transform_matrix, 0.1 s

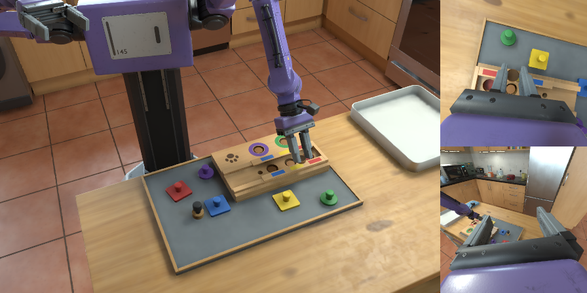R 435 -124 480, 74 66 -15, 67 -72 18, 94. L 556 435 101, 53 17 -83, 31 -95 0, 27. Camera 1353 145 901, -74 6 -67, 12 99 -4
right matrix: -0.014 0.673 0.739 0.435 0.236 -0.716 0.657 -0.124 0.972 0.184 -0.149 0.480; gripper: 0.094
left matrix: 0.792 0.307 0.528 0.556 0.256 -0.952 0.169 0.435 0.554 0.001 -0.833 0.101; gripper: 0.027

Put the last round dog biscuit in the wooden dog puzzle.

right matrix: -0.013 0.672 0.741 0.435 0.237 -0.718 0.655 -0.124 0.971 0.184 -0.150 0.480
left matrix: 0.787 0.332 0.520 0.510 0.277 -0.943 0.183 0.469 0.552 0.000 -0.834 0.089; gripper: 0.024
